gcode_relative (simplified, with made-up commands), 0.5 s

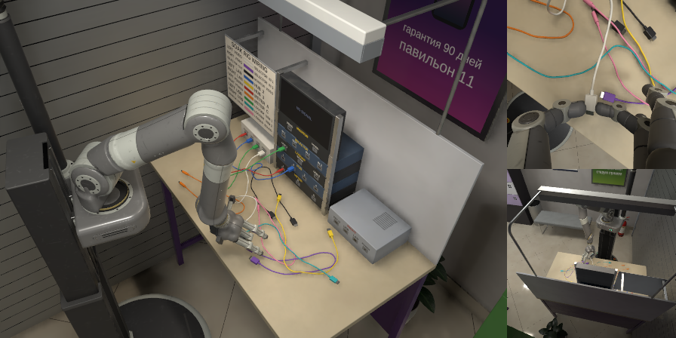R 433 -33 59, 33 21 -92, 75 -66 12, 13, tips 0 -21 158, 30 96 176, 0 16 160, -30 96 176. Camera 146 -994 1338, 25 68 -69, 94 -35 0

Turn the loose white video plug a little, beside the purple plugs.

G91 G1 X-5.9 Y2.0 Z-0.2 A0.0 B-0.1 C20.3 S0.6
